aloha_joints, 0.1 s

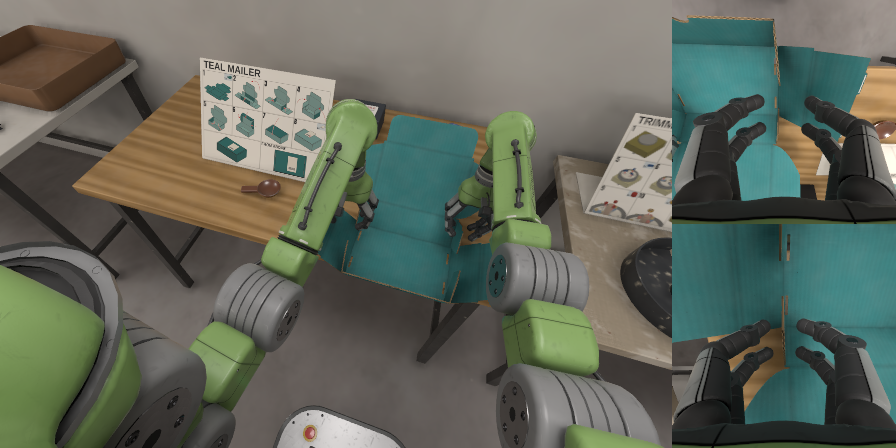R joints -6 45 27 27 56 -139 -34, 632 -129 871, -18 3 -98, -5 100 4, 28, tips 18 -22 147, 18 22 147, -18 22 146, -18 -22 146. L joints -8 -6 84 40 61 -149 -21, 536 137 934, 6 0 -100, -1 100 0, 44, tips 18 30 146, 18 -30 147, -18 -30 146, -18 30 147. Torso joints 663. Base. Camera 105 24 1501, 57 19 -80, 31 -95 0
[-0.141, -0.111, 1.460, 0.693, 1.057, -2.608, -0.360, 0.35, 0.018, 0.030, 0.146, 0.018, -0.030, 0.147, -0.018, -0.030, 0.146, -0.018, 0.030, 0.147, -0.100, 0.779, 0.473, 0.467, 0.979, -2.419, -0.590, 0.22, 0.018, -0.022, 0.147, 0.018, 0.022, 0.147, -0.018, 0.022, 0.146, -0.018, -0.022, 0.146, 0.663, 0.000, 0.000, 0.000]

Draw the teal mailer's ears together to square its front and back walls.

[-0.140, -0.111, 1.460, 0.694, 1.057, -2.608, -0.360, 0.35, 0.018, 0.030, 0.146, 0.018, -0.030, 0.147, -0.018, -0.030, 0.146, -0.018, 0.030, 0.147, -0.103, 0.757, 0.440, 0.498, 0.944, -2.369, -0.625, 0.22, 0.018, -0.022, 0.147, 0.018, 0.022, 0.147, -0.018, 0.021, 0.147, -0.018, -0.022, 0.147, 0.663, 0.000, 0.000, 0.000]
